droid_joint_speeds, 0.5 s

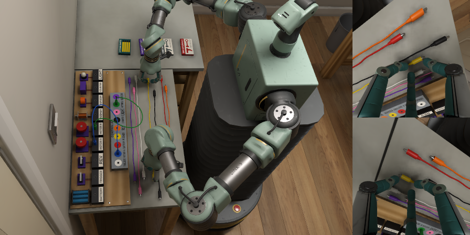R joints 75 49 -97 121 -139 98 135, 398 -232 43, 0 -4 -100, 1 100 -4, 30, tips 0 -38 146, 13 8 146, -13 8 146. L joints 73 43 -95 118 -141 101 136, 406 194 40, 0 5 -100, -1 100 5, 30, tips 0 37 147, 14 -8 147, -13 -8 147. Torso joints 389. Base. Camera 534 718 1297, -16 -51 -85, -99 10 12

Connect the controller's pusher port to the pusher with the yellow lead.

[0.00, -0.01, 0.00, -0.01, 0.00, 0.00, -0.01, 0.79, 0.000, 0.000, 0.000, 0.000, 0.000, 0.000, 0.000, 0.000, 0.000, 0.00, 0.01, 0.00, 0.00, 0.00, 0.00, 0.00, 0.79, 0.000, 0.000, 0.000, 0.000, 0.000, 0.000, 0.000, 0.000, 0.000, 0.000, 0.000, 0.000, 0.000]
